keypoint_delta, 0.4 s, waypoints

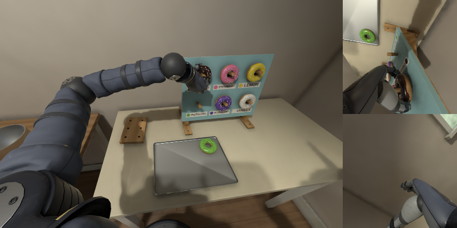R 563 60 128, 39 1 92, 92 3 -39, 96, tips 15 -12 123, 21 106 124, 4 106 125, -13 107 122, -28 104 102. L 129 233 504, 55 -3 83, -27 -95 15, 73, tips 15 -3 125, 24 -92 125, 6 -91 126, -10 -41 61, -22 -40 56. Head 24 42. Camera 532, 0 67 74, 100 0 0

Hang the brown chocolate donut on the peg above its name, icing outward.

R500500500 L508492490492524507484494508t500497500i500502500m500502500r500500500l501500499 E499500
